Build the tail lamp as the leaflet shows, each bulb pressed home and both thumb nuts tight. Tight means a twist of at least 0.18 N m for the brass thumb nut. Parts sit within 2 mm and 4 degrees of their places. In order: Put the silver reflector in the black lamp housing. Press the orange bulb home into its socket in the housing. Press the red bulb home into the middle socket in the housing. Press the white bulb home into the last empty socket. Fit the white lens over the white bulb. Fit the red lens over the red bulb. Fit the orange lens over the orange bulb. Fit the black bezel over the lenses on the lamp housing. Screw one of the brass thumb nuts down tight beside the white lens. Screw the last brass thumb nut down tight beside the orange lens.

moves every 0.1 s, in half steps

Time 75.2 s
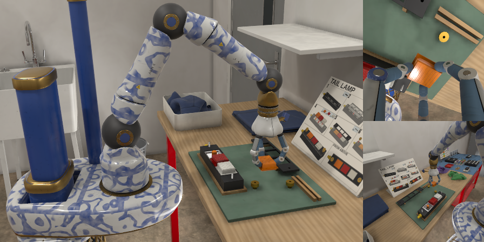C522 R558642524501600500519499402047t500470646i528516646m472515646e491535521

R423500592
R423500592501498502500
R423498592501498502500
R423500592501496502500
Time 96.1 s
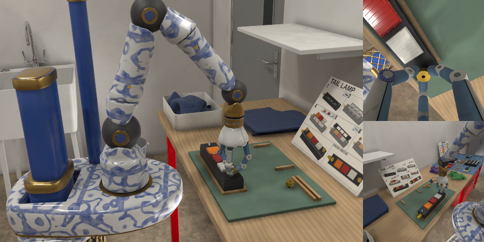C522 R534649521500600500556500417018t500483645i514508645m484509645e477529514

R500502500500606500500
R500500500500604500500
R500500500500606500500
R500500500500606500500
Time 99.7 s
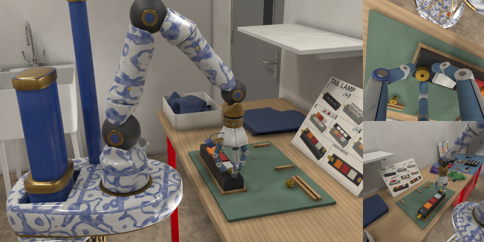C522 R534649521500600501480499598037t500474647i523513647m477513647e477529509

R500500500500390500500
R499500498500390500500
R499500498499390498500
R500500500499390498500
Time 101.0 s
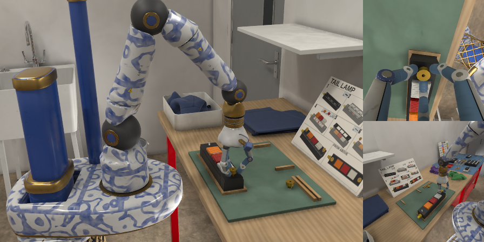C522 R534649521500600500401500516025t500480647i518510647m482510647e478529505

R500500500500510500500t500513493i483490490m517490490
R500500500500522500500t500521488i474485482m525486483
R500498500500536500500i474485482m525485483
R500498500500566500500t500515493i480490489m518489490
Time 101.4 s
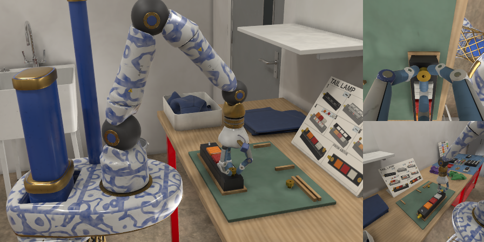C522 R534649521500600501405500532018t500483645i516507645m486509645e478529505

R500500500500596500500t500513494i481492490m516489491
R500500500500610500500t500514493i479492489m517488490
R500500500500612500500t500517491i477490486m520486487
R501500502500612500500t500519490i474489484m522485485
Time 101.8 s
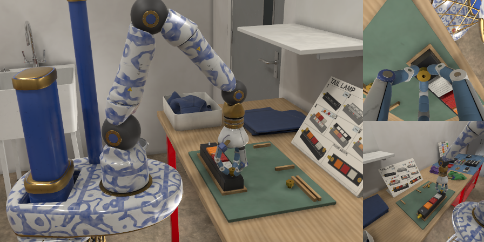C522 R534649521500600501454500589019t500483645i516507645m486509645e478529508

R501500502500612500500t500520489i473488482m523484483
R501502502500612500500
R501502502500612500500i473489483
R501502502500612500500
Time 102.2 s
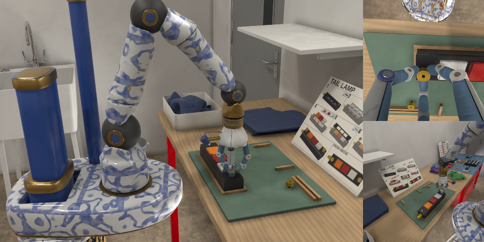C522 R534649521501600500535500594018t500483645i515507645m486509645e477529510

R501502502500612500500
R501502502500612500500
R501502502500612500500
R501502502500612500500
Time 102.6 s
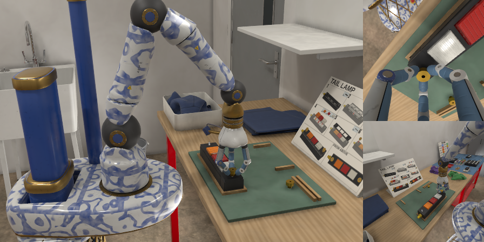C522 R534649521501600499593500537018t500483645i515507645m485508645e477529512

R503500501500612500500
R502500499500610500500
R500502500500612500500
R500502500500612500500
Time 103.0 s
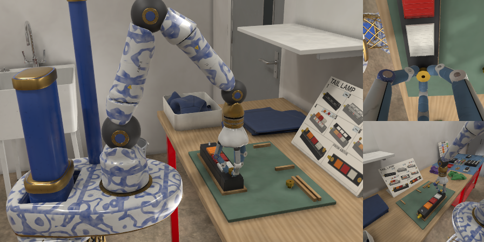C522 R534649521500600499590500456018t500483645i515508645m485508645e477529514

R500502500500612500500
R500502500500612500500
R500502500500612500500
R500500500500612500500
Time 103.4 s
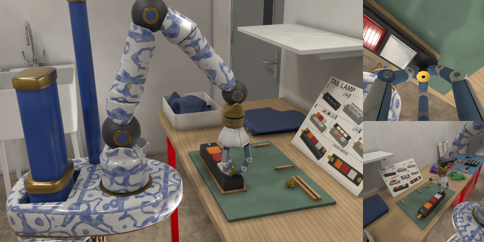C522 R534649521500600499527500404018t500483645i515508645m485509645e477529515

R501502502500612500500
R499502503500612500500i474490484m524484483
R498502501500612500500
R498502501500612500500
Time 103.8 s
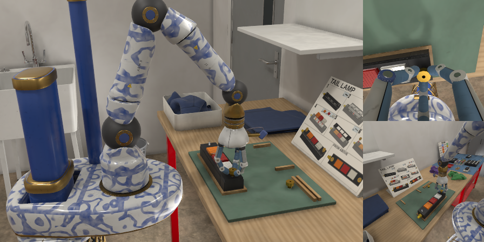C522 R535649521500600500447500415018t500483645i515508645m485509645e477529517

R499502503500604500500
R499502503500564500500
R499502503501524502500
hold
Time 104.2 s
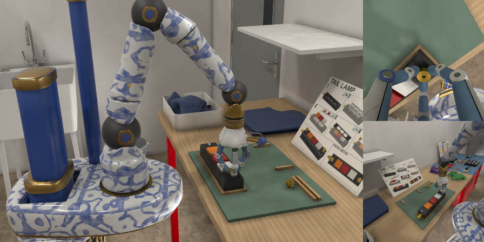C522 R535649521500600500412500452018t500483645i515509645m485509645e477529518

hold
R498500501t500514493i479491488m519487488
R496500502500492500500t500505498i492497497m507495497
R496498502500480500500t500499500i501500500m500501500
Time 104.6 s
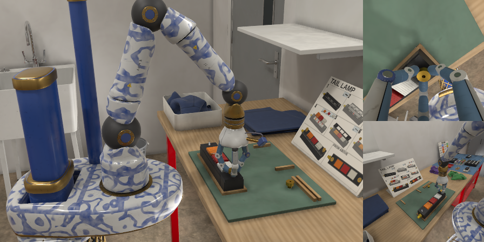C522 R534649521500600500414500449020t500482646i516509646m484509645e477529518

R496498502500466500500i501501500m499501500
R498500501499434498500t500499499i501501499m499501499
R498500501501404497500t500499499i501500499m498501500
R500498500502390499500t500496500i504502500m496503500
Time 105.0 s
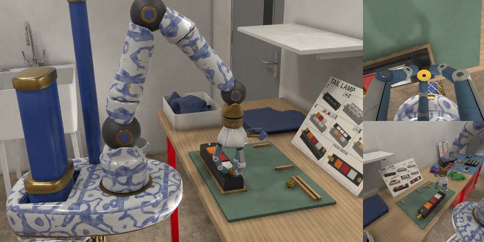C522 R534649521500600500453500411025t500480645i518511646m483510645e476529517

R500498500502388499500t500495501i505502501m495503501
R500500500501388497500t500495501i505502501
R500500500501386497500i503501501
R502500499499386498500m498501501
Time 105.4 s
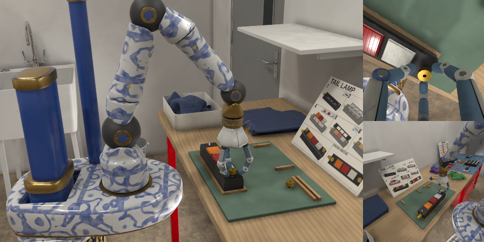C522 R534649521500600501535501406035t500475646i523513647m478513646e476528515

R502500499499388498500
R500500500502388499500
R500498500502388499500
R500498500500386500500t500499501
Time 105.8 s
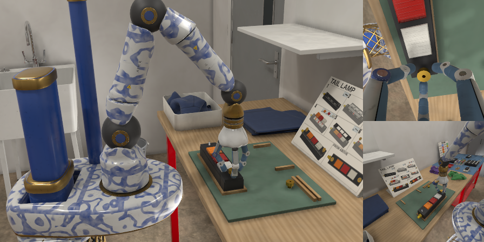C522 R534649521500600501593500464037t500474646i523513647m477513647e477528513

R500500500499388498500
R500500500499388498500
R500500500500388500500
R500500500500388500500
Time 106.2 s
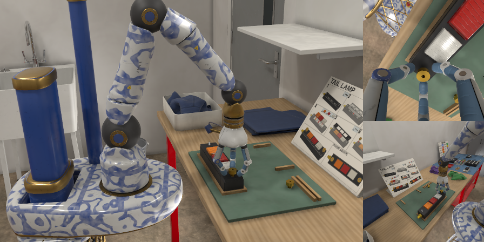C522 R534649521500600501589500545037t500473647i523513647m477513647e477529512

R500500500502388499500
R498500501502386499500
R500500500499386498500
R500500500499388498500
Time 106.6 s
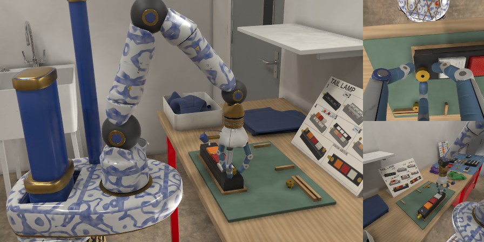C522 R534649521500600501526499597037t500473647i523513647m477513647e477529510

R500500500500388500500
R499500498500388500500
R500500500499388498500
R500500500499388498500
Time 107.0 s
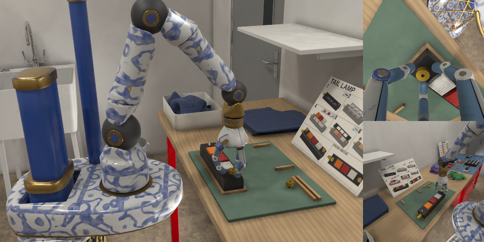C522 R534649521500600500445500584037t500473647i523513647m477513647e478529509

R500500500500388500500
R500500500500388500500
R500498500500394500500
R498498501500434500500
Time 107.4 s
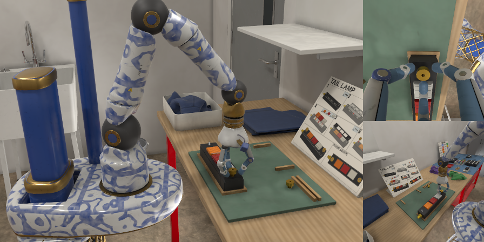C522 R534649521500600500402500521037t500473647i523513647m477513647e478529507

hold
hold
hold
R501500497t500507500i495497500m505497500
R503500497500502500500t500512500i490495500m510494500
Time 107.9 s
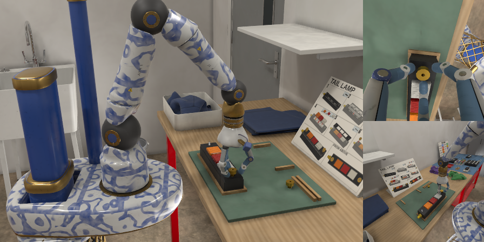C522 R534649521500600500402500517035t500475647i522513647m478513647e478529506

R503500497500506500500t500505499i496498499m504498499
R502500499500508500500t500507497i491495496m509495496
R500500500500516500500t500514493i483490490m517490490
R500500500499526498500t500521488i474485483m525485483
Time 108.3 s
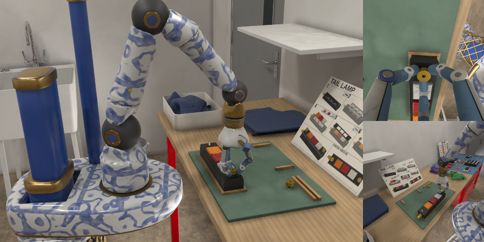C522 R535649521500600500403500524020t500482646i516509646m484509646e478529506

R500500500499550498500t500515492i480490488m519488488
R500500500500584500500t500513493i482492489m517488489
R500500500500606500500t500514493i480492489m518487489
R500502500500610500500t500516491i477491486m520486486
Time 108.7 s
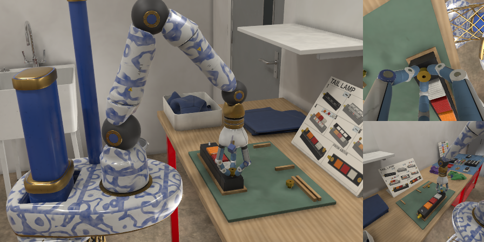C522 R534649521500600500431500572019t500483645i516507645m485510645e478529508

R500502500500610500500t500519490i475489484m523484484
R501502502500612500500t500520489i473489483m524483483
R501502502500612500500
R501502502500612500500
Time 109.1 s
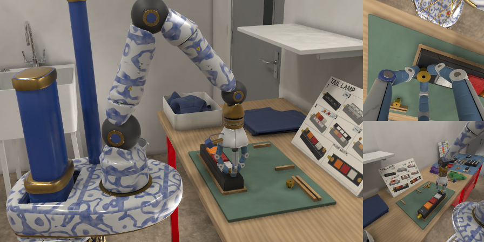C522 R534650521500600500506500600018t500483645i516507645m485509645e478529510

R501502502500612500500
R503502501500612500500
R503500501500612500500
R503500501500612500500
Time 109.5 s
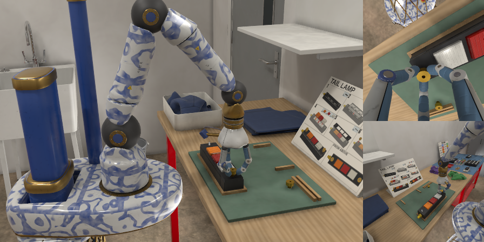C522 R534650521500600500579500562018t500483645i515507645m485509645e478529512

R503502501500610500500
R503502501500610500500i473491483m523483483
R502502499500612500500
R502502499500612500500
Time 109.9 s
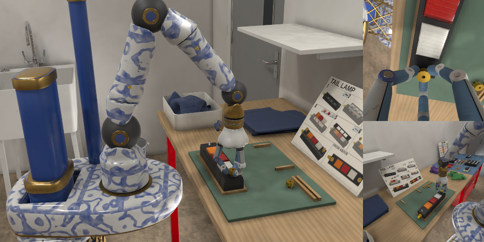C522 R534650521500600500599500484018t500483645i515507645m485509645e478529514

R502500499500612500500
R502502499500612500500
R502502499500612500500
R500502500500612500500
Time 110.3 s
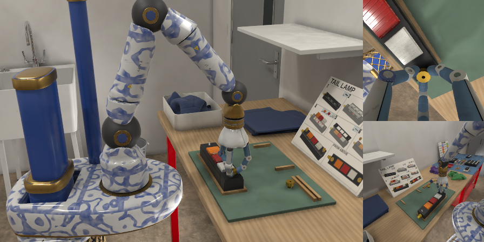C522 R534650521500600500554500416018t500483645i514508645m484508645e477529515

R500502500500612500500
R500502500500612500500
R500502500500610500500
R498502501498612501500
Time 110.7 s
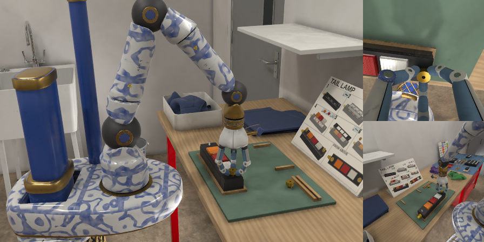C522 R535650521500600500474500404018t500483645i514508645m484508645e477529517

R498502501498612501500t500519489m525484482
R498502501500612500500
R498502501500586500500
R499502503500542500500
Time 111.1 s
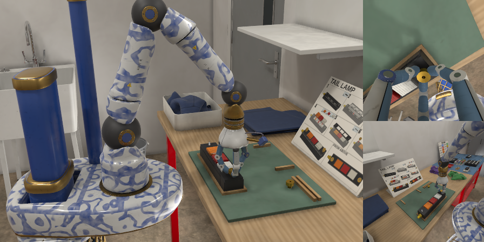C522 R535650521500600500414500449018t500484645i514508645m484509645e477529519

hold
hold
R498498501t500514493i480492489m520487488
R496498502500494500500t500505498i493497497m507495497
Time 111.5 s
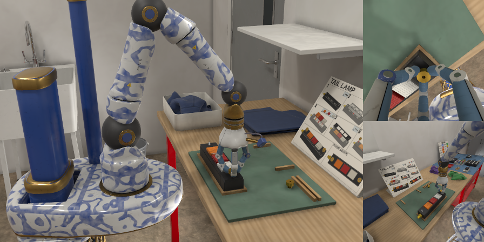C522 R535650521501600500412500453018t500484645i514508645m484509645e477529519

R497498503500482500500t500499500i501500500m499500500
R497496503500466500500i501501500m499501500
R496498502500432500500t500499499m498501499
R498498501500402500500t500499499i500500499m498501500
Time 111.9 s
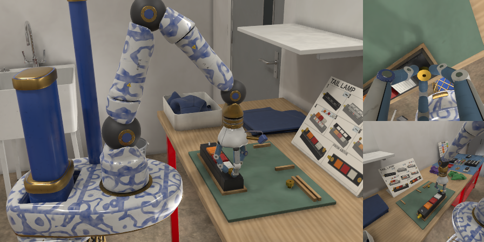C522 R534649521500600500428500431023t500481646i517511646m483509645e476529518

R500500500500390500500t500495500i503501499m496503500
R500500500500388500500t500494501i505502500m496503501
R500500500499388498500i506502501
R500498500499388498500t500497501i503501501m498501501
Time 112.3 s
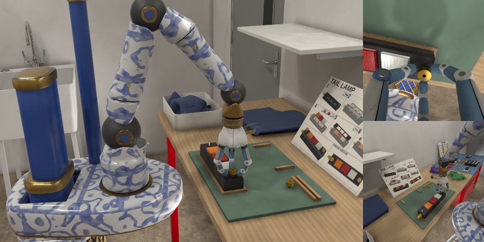C522 R534649521501600500502500400034t500475646i522513646m479512646e476529517

R500498500500388500500m498501501
R500500500500388500500
R500500500500386500500
R500500500500388500500
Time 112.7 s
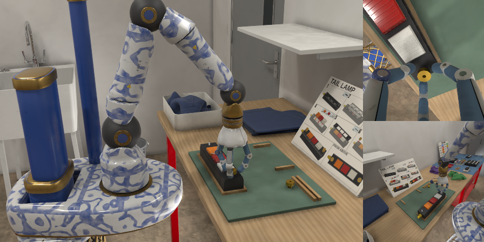C522 R534649521501600500576499435036t500474647i523513646m477513647e476528515

R502500499500388500500
R502500499500388500500
R500500500500388500500
R500500500500388500500
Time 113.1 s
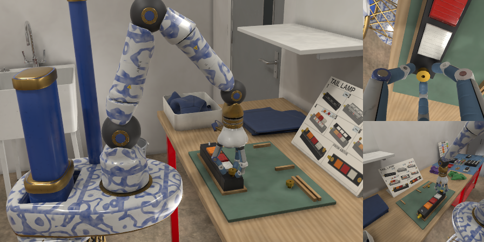C522 R534649521501600500599499514036t500474647i523513646m477513647e477528513

R499500498500388500500
R499500498500386500500
R500500500501386497500
R501498502501388497500
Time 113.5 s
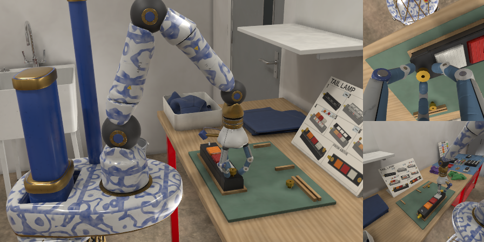C522 R534649521501600501556499583036t500474647i523513646m477513647e477529512

R500498500500388500500
R500500500498388501500
R500500500500388500500
R498500501500386500500
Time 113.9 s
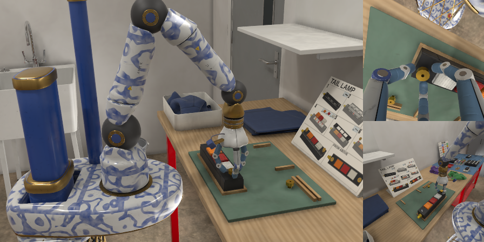C522 R534649521500600501476499597036t500474647i523513646m477513647e477529510

R500500500499388498500
R500500500499388498500
R500500500500388500500
R500500500500394500500
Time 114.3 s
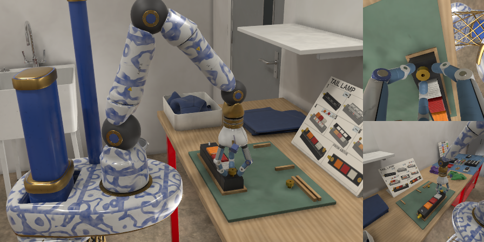C522 R534649521500600500411500546036t500474647i523513646m477513647e478529508

R500500500500434500500
hold
hold
hold
Rt500505500i496498500m505497500
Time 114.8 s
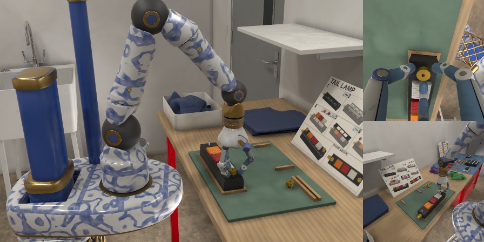C522 R534649521500600500402500519036t500474647i523513646m477513647e478529507

R499498498500502500500t500511500i491495500m510494500
R501498497500506500500t500511500i490495500m510494500
R502500499500508500500t500505498i494496498m507496497
R500500500500516500500t500511493i486492491m515492490
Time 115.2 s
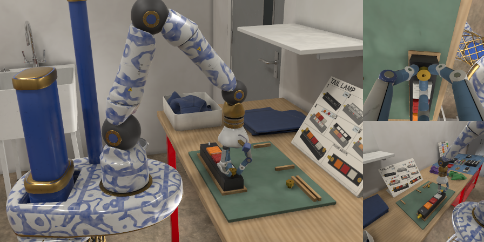C522 R534649521500600500403500522021t500481647i517509647m485509647e478529507

R498502501500528500500t500518489i478487484m522487483
R500500500500550500500t500514492i482491489m517489489
R500500500500582500500m515490490
R500500500500604500500t500514493i482491489m517490489
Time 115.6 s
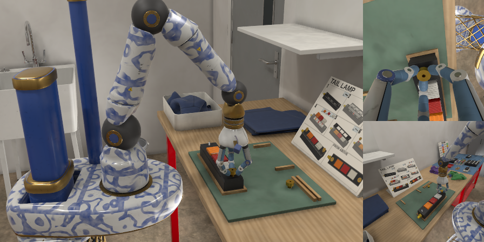C522 R534650521500600500418500557019t500482645i516509645m486508645e478529508

R500500500500612500500t500516492i479489487m520488487
R500500500500612500500t500519490i477487485m522487485
R498502501500612500500t500520489i476487483m523487483
R498502501500612500500
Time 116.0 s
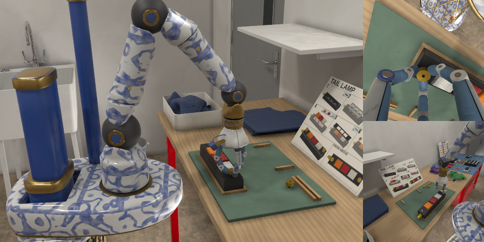C522 R534650521501600500487500599018t500482645i515509645m485507645e478529510

R498502501500612500500m524488484
R500502500500612500500
R500502500500612500500
R499502503500612500500i478485484m524489484
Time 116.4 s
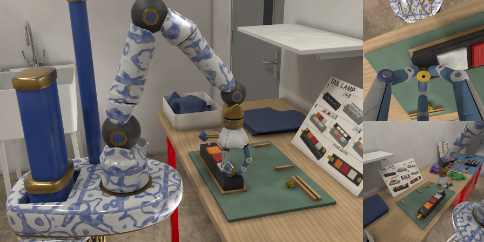C522 R534650521501600500565500576018t500482645i515509644m485507645e477529512

R499502503500612500500
R499500503500612500500
R501500502500612500500
R501502502500612500500
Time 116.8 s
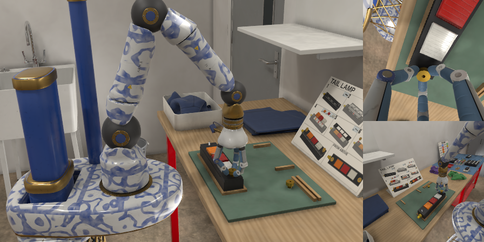C522 R534650521500600499600500502018t500482645i515509644m485507645e477529514

R501502502502612499500
R501502502502612499500m525490484
R501500502500612500500
R501500502500612500500
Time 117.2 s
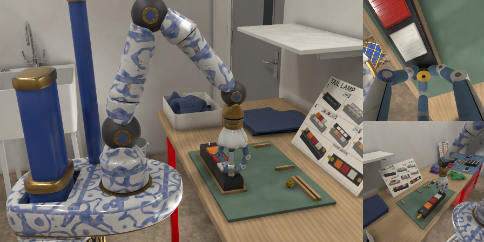C522 R534650521500600499568500427018t500483645i515509644m485508645e477529516

R502502504500612500500
R501502502500612500500
R503502501500612500500
R503502501500612500500
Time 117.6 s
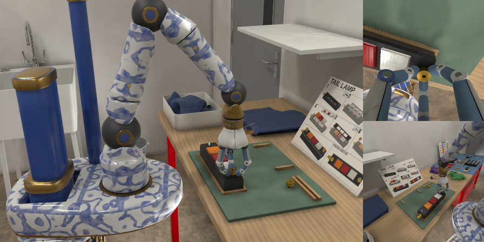C522 R534650521500600500492500400018t500483645i516509645m486508645e477529517

R503502501500612500500
R503500501500612500500
R502500499500612500500
R500502500501586502500
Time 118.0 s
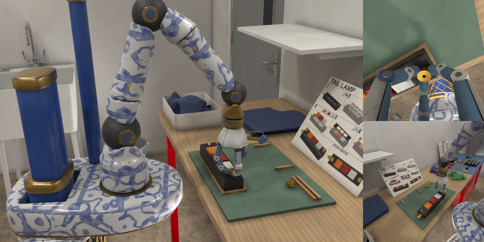C522 R534650521500600500421500439018t500483645i516508645m486509645e477529519

R500502500501542502500t500518490i475485483m523486484
R500502500500512500500
hold
hold
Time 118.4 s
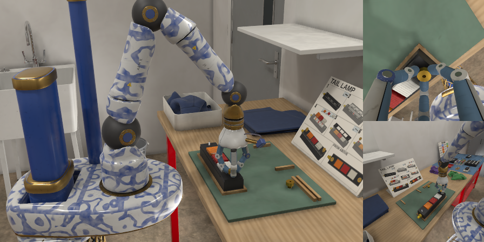C522 R534650521500600501410500456018t500483645i517508645m487509645e477529520

R500498500500496500500t500510496i486493493m512492494
R499498498500492500500t500501500i499500500m501500500
R499498498500482500500t500499500i501500500m500501500
R499496498500468500500t500499499m499501499
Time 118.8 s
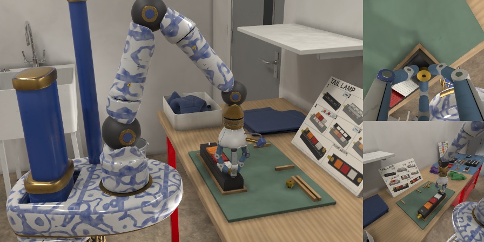C522 R534650521500600501413500450022t500481646i518509645m485510646e477529520

R501498497500434500500t500499499i502500499m499501499
R499498498499404498500t500498499m499501499
R500500500501392497500t500497500i503502500m499502500
R500500500501388497500t500498500i502501500
